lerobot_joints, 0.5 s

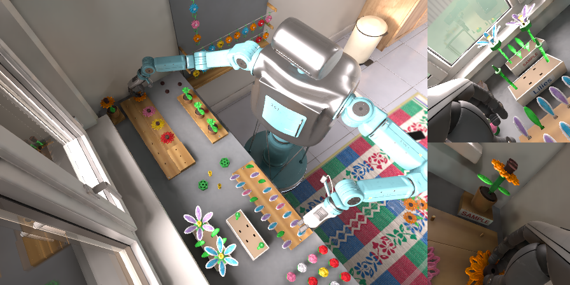R joints 6 53 36 63 42 -57 5, 373 -761 62, 0 0 -100, 68 -73 0, 15, tips 16 32 124, 24 62 125, 7 61 125. L joints 78 81 -71 128 63 -58 39, 471 311 202, 0 0 -100, -97 25 0, 28, tips 15 -25 124, 24 -68 126, 6 -68 125. Torso joints 229. Base. Camera 829 188 1248, -35 -31 -88, -62 79 -3
{"right_j1.pos": 5.9, "right_j2.pos": 53.2, "right_j3.pos": 35.5, "right_j4.pos": 63.0, "right_j5.pos": 41.8, "right_j6.pos": -57.2, "right_j7.pos": 5.3, "right_grip.pos": 15, "right_thumb_x.pos": 15.6, "right_thumb_y.pos": 32.2, "right_thumb_z.pos": 124.1, "right_index_x.pos": 23.6, "right_index_y.pos": 62.3, "right_index_z.pos": 125.5, "right_middle_x.pos": 6.5, "right_middle_y.pos": 61.2, "right_middle_z.pos": 125.0, "left_j1.pos": 77.9, "left_j2.pos": 81.3, "left_j3.pos": -71.1, "left_j4.pos": 128.3, "left_j5.pos": 62.6, "left_j6.pos": -58.2, "left_j7.pos": 38.8, "left_grip.pos": 29, "left_thumb_x.pos": 15.1, "left_thumb_y.pos": -25.4, "left_thumb_z.pos": 124.5, "left_index_x.pos": 23.8, "left_index_y.pos": -68.0, "left_index_z.pos": 125.6, "left_middle_x.pos": 6.3, "left_middle_y.pos": -68.5, "left_middle_z.pos": 125.3, "t1.pos": 228.6, "forward.pos": 0.0, "left.pos": 0.0, "turn_left.pos": 0.0}

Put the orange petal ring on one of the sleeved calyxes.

{"right_j1.pos": -10.0, "right_j2.pos": 50.3, "right_j3.pos": 51.3, "right_j4.pos": 81.4, "right_j5.pos": 52.3, "right_j6.pos": -66.8, "right_j7.pos": -5.2, "right_grip.pos": 0, "right_thumb_x.pos": 15.5, "right_thumb_y.pos": 38.7, "right_thumb_z.pos": 122.7, "right_index_x.pos": 22.9, "right_index_y.pos": 58.9, "right_index_z.pos": 124.5, "right_middle_x.pos": 6.4, "right_middle_y.pos": 58.4, "right_middle_z.pos": 123.8, "left_j1.pos": 77.9, "left_j2.pos": 81.3, "left_j3.pos": -71.1, "left_j4.pos": 128.3, "left_j5.pos": 62.6, "left_j6.pos": -58.2, "left_j7.pos": 38.8, "left_grip.pos": 29, "left_thumb_x.pos": 15.1, "left_thumb_y.pos": -24.9, "left_thumb_z.pos": 124.6, "left_index_x.pos": 23.7, "left_index_y.pos": -68.1, "left_index_z.pos": 125.5, "left_middle_x.pos": 6.3, "left_middle_y.pos": -68.3, "left_middle_z.pos": 125.2, "t1.pos": 228.7, "forward.pos": -0.1, "left.pos": 0.1, "turn_left.pos": 0.0}
